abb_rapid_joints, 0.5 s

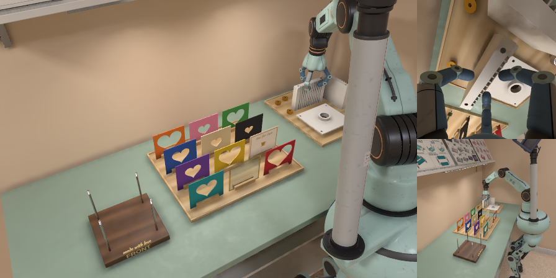R joints 27 49 68 4 56 152, 546 -288 103, 0 0 -100, -100 2 0, 47, tips 0 -32 132, 27 16 132, -27 16 132. Torso joints 273. Base. Camera -386 692 876, 69 -36 -62, -49 -87 -4
MoveAbsJ [27.0,49.0,67.7,4.3,56.1,152.2], vmax, fine, tool0;
g_MoveTo 46.7;
Set_thumb [0.0,-31.7,132.3];
Set_index [26.9,15.8,132.3];
Set_middle [-26.9,15.7,132.3];
Set_torso [273.2];
Set_base [0.0,0.0,0.0];

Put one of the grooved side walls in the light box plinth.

MoveAbsJ [26.9,49.9,67.8,4.3,54.9,152.2], vmax, fine, tool0;
g_MoveTo 42.2;
Set_thumb [0.0,-27.7,132.3];
Set_index [22.9,13.8,132.3];
Set_middle [-22.9,13.7,132.3];
